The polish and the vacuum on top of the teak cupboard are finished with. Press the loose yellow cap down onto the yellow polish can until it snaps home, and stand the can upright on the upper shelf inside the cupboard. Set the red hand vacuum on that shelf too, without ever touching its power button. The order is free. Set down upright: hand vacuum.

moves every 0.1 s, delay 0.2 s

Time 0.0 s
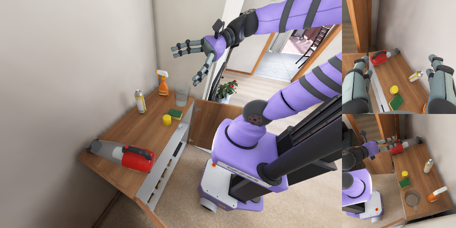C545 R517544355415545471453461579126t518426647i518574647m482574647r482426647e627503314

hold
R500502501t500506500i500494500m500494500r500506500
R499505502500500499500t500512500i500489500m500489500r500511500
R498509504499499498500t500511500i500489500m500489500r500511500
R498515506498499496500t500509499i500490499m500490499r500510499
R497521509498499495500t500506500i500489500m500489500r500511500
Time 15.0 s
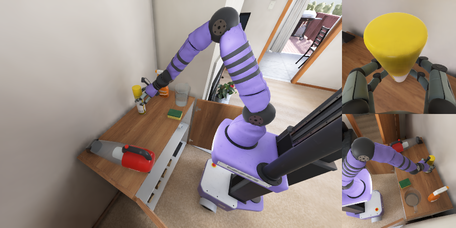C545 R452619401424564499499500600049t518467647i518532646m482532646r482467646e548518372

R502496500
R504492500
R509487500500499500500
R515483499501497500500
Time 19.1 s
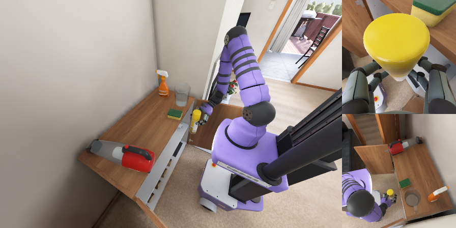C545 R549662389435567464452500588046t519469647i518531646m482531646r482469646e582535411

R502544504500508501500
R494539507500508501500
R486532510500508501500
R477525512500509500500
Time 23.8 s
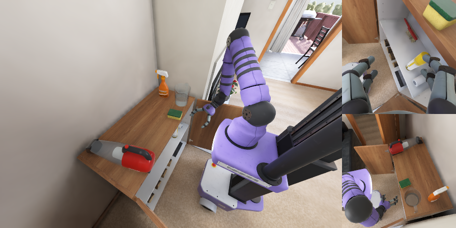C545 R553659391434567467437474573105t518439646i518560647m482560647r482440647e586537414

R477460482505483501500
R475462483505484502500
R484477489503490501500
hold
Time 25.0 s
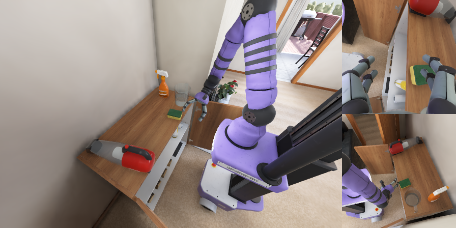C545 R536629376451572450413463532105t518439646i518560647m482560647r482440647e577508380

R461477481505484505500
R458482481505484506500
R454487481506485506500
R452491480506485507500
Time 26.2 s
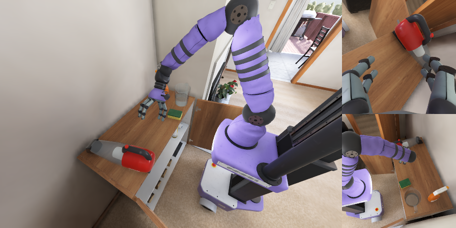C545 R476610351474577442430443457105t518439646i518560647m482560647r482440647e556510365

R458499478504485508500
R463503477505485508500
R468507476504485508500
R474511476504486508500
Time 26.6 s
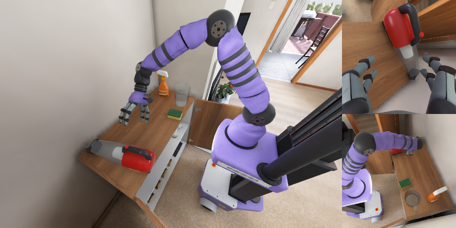C545 R456609342479578441449440438105t518439646i518560647m482560647r482440647e543519365

R480513478504488508500
R486511481503490506500
R491509486502492504500
R494507491501495503500
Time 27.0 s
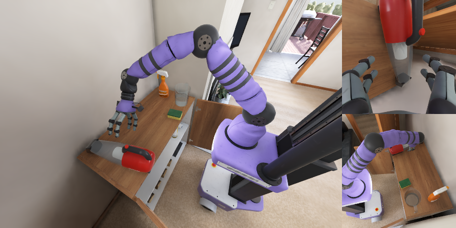C545 R446614332483580442470440426105t518439646i518560647m482560647r482440647e532528362

R497504495501498502500e496502495
R499502497500499501500
hold
hold
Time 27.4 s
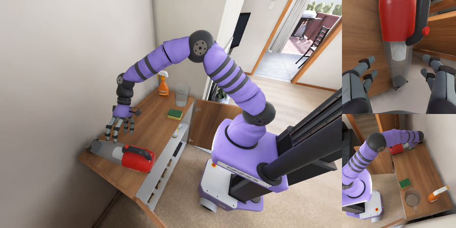C545 R443617328484580442478440423105t518439646i518560647m482560647r482440647e528531361

hold
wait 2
R499502498
R499506495
R498513491
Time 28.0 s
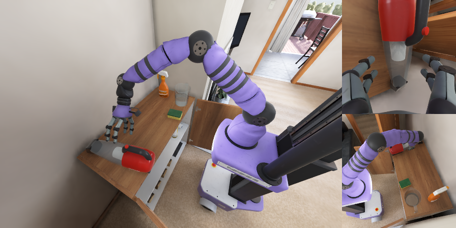C545 R443617328484580442478440423105t518439646i518560647m482560647r482440647e528531360

R496518487
R495523483
R495525481
R496524482500501501500
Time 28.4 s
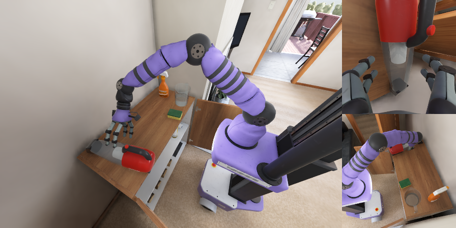C545 R442622324484580442478440423105t518439646i518560647m482560647r482440647e526534359

R496521485
R497516489
R497511492
R499507495
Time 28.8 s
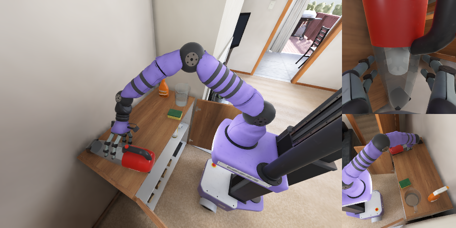C545 R440632318483580442478440424105t518439646i518560647m482560647r482440647e521539357

R499504497
hold
hold
hold
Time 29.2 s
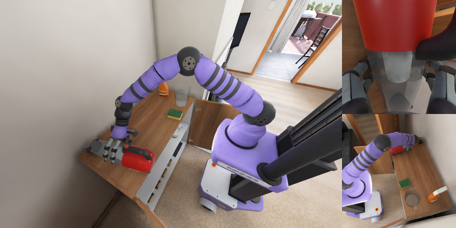C545 R439637314483580442478440424105t518439646i518560647m482560647r482440647e519542356

Rt500506501i500496500m500496500r500504500
hold
Rt500505500i500496500m500496500r500504500
Ri500496500m500495500r500504500
Rt500496500i500496500r500504500
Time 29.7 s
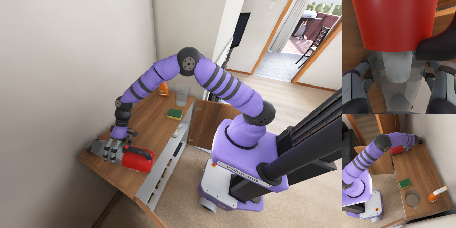C545 R439637314483580442478440424095t518445647i518556647m482556647r482443647e519542356

Rt500496500i500496500m500495500r500504500
Ri500496500m500495500r500504500
Ri500496500m500495500r500504500
Ri500501500m500495500r500505500
Ri500501500m500495500r500499500
Rt500507500i500495500r500504500
Rt500517500i500480499m500482499r500519499
Rt500527499i500465496m500466495r500535496
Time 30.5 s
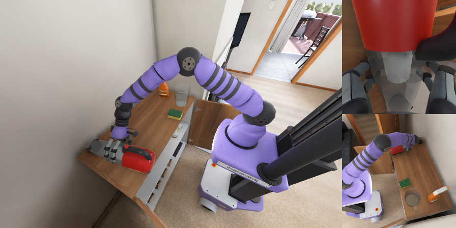C545 R439637314483580442478440424096t518441647i518553647m482548647r482448647e519542356

R501499500t500533497i500453491m500454489r500547491
R501497500r500545491
R502495499
R504490498
R506485497500501500500
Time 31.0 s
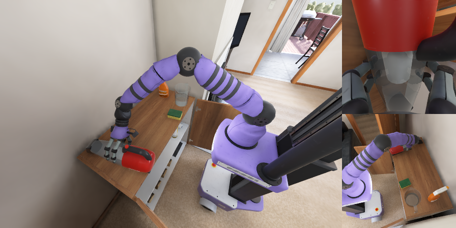C545 R439637314483580442478440423087t518447646i518550647m482546647r482451646e519542356

R508480496500503499500
R512476497500506499500
R515477496500508499500
R517479495500511499500
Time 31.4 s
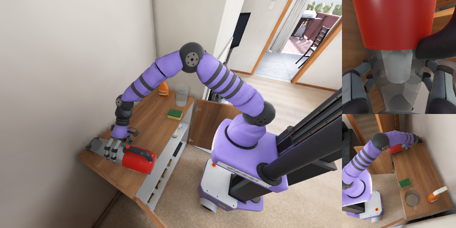C545 R440634313482580443477440424087t518446646i518549647m482546647r482451646e522537356

R517483494500513498500
R518485494500515498500
R519487494500516498500e523475487
R520487494500517499500e523477486
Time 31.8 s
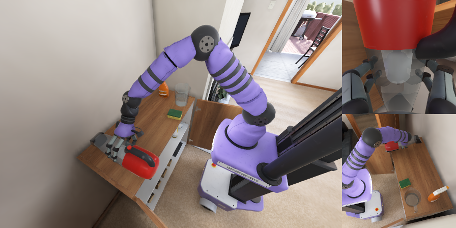C545 R447625310473580447464440429087t518446646i518549647m482546647r482451646e531525353

R519487494500516499500e523479488
R518487495500515498500e521482488
R516489495500513498500e519485488
R514491495500511499500e515488489
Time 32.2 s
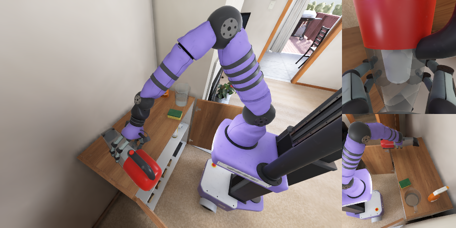C545 R455621307460580456447441440087t518446646i518549647m482546647r482451646e541515348

R510492497500508499500e511492491
R507493499499505499500e508495493
Re505497496
R502496501
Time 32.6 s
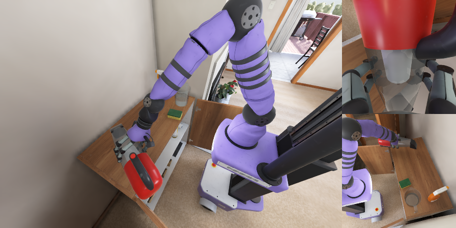C545 R460618306454581463437441449087t518446646i518549647m482546647r482451646e548510344

hold
hold
R501497500499500500500
R502497500499501500500
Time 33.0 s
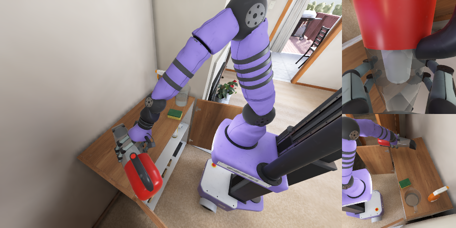C545 R461617305453581464435441451087t518446646i518549647m482546647r482451646e549509343

R504496500499502499500
R506495499499503499500
R510493497500505499500
R514492496500508499500
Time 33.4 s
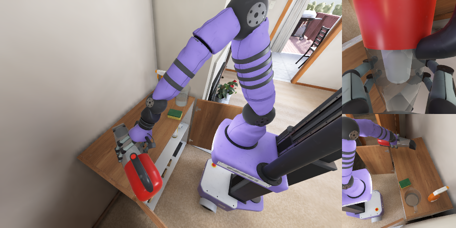C545 R461617305453581465435441452087t518446646i518549647m482546647r482451646e549509343

R519492495499512499500
R522494496499514499500
R526497496500516498500
R529500497500518498500
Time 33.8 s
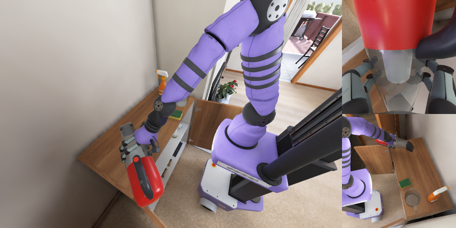C545 R468615303448581473428442463087t518446646i518549647m482546647r482451646e555506338

R530504498500518499500
R530509502500518499500e515498482
R530512502499518498500e509500490
R530514504499518498500e505501490
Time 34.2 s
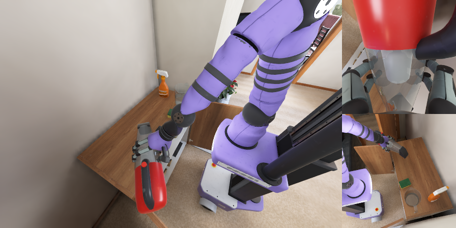C545 R480617302444582488420443483087t518446646i518549647m482546647r482451646e565502326

R531514502500518499500e503502489
R530514503500518498500
R529516503499517498500
R527518503499516499500
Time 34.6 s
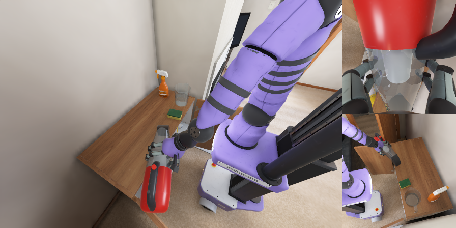C545 R491623303444583503417444503087t518446646i518549647m482546647r482451646e568502321

R523524504499515500500
R519529506499514500500
R514536508499512500500
R511541509499511501500
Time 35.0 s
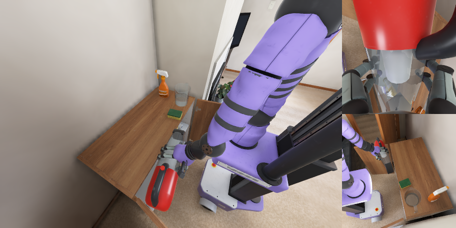C545 R503635306448583518421445526087t518446646i518549647m482546647r482451646e564505314

R508545510500510502500
R505548511500509502500
R501548512499507501500
R497546512499506501500
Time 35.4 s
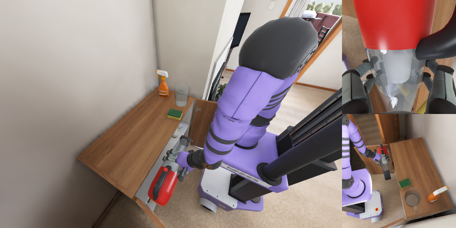C545 R507652309450582527427443537087t518446646i518549647m482546647r482451646e548518303

R492543512499504501500
R486540512499502501500
R480536512
R476534512499499501500
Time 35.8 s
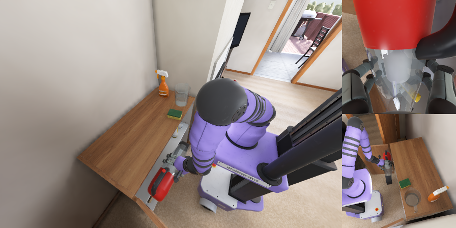C545 R505674315451581532431442543087t518446646i518549647m482546647r482451646e530540296

R473533513499498501500
R471532513499497501500
R470531513499497501500
R471532513499497501500
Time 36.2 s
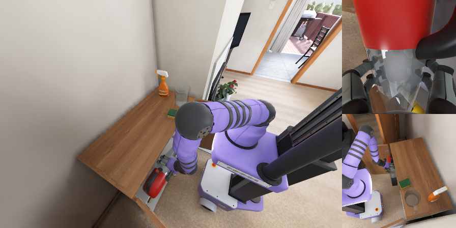C545 R495692321451581532431441543087t518446646i518549647m482546647r482451646e519558299

R472531513499497501500
R474529512499497501500
R477526509
R482523507499498501500
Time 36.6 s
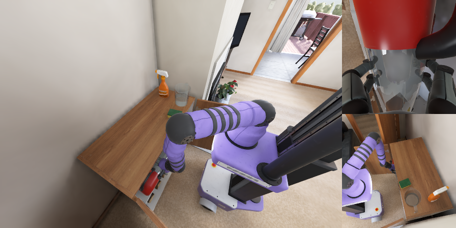C545 R480709328449581530429441539087t518446646i518549647m482546647r482451646e512574305

R487519505
R492515504
R496509501
R499505500
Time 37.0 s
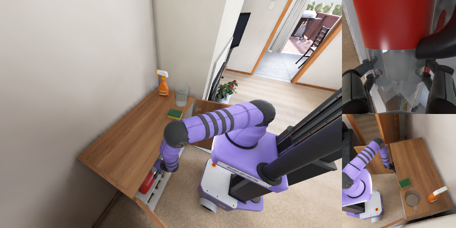C545 R473721331448580529429440537087t518446646i518549647m482546647r482451646e509586309

R500502499
R501500500
hold
R501498500499499500500
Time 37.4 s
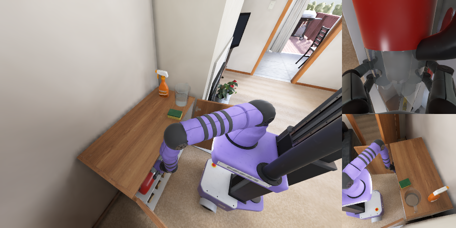C545 R472724331448580529429440537087t518446646i518549647m482546647r482451646e509591309

hold
hold
R501499499500500500500t500524499i500466495m500466494r500535495
Rt500508500i500488500m500488499r500512500
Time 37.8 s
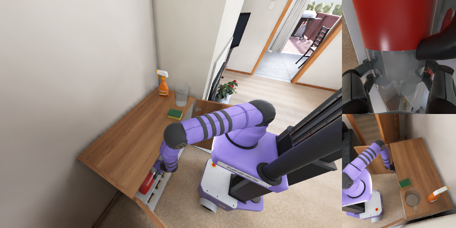C545 R472724332447580528429440537087t518446646i518549647m482546647r482451646e509591310

R501498499t500499500i500500501m500501500r500499500
Rt500499500i500501500r500499500
R502497499t500499500i500501500m500501500r500499500
R502497499t500499500i500501500m500502500r500499500
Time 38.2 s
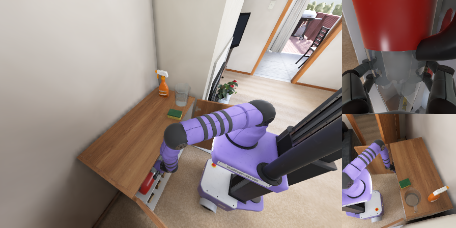C545 R472724331447580528429440537090t518445646i518551647m482547647r482449646e509591310

R503495498t500496500i500505500m500507500r500495500
R505493497t500491500i500512500m500515500r500490500
R508489496i500510499m500512500r500489500
R511485495t500498500i500505499r500494500
